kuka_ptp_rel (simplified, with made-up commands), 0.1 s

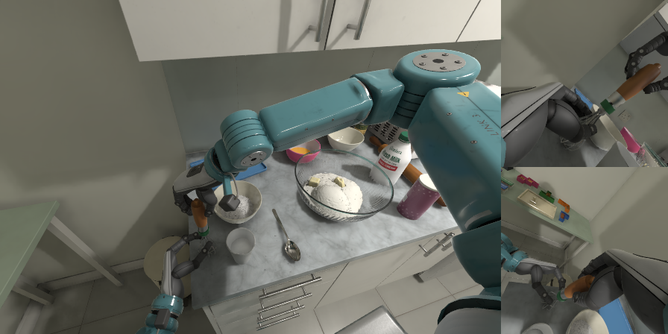R joints 107 35 -106 121 70 -47 44, 408 -27 197, 0 1 -100, 61 79 1, 21, tips 14 28 124, 22 66 125, 4 63 125. L joints -9 7 -29 102 -2 5 91, 408 -17 73, 39 -92 3, -92 -39 -2, 17, tips 15 -29 124, 21 -59 125, 5 -63 125. Torso joints 403. Base. Head -22 41. Camera 117 -32 558, 70 -28 -66, -37 -93 0

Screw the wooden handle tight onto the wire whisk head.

R: PTP_REL {A1 -0.39, A2 -2.68, A3 0.90, A4 1.08, A5 -3.27, A6 -8.20, A7 13.16}
R: GRIP(6.6)
L: GRIP(2.2)
